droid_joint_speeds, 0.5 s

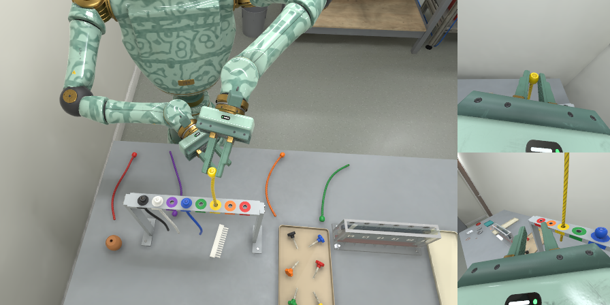R joints 69 18 -88 99 0 -55 -80, 566 81 371, 83 54 -13, 55 -84 0, 30. L joints 124 24 -121 87 63 -31 -99, 669 54 552, 83 -39 -39, -43 -90 -1, 18. Torso joints 442. Base. Camera 960 49 1109, -51 7 -86, 14 99 0

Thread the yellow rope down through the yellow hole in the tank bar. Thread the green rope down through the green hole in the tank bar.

[0.07, 0.13, 0.01, 0.18, 0.32, -0.14, -0.07, 0.72, -0.14, 0.05, 0.10, 0.07, -0.29, -0.09, 0.19, 1.00, 0.000, 0.000, 0.000, 0.000]
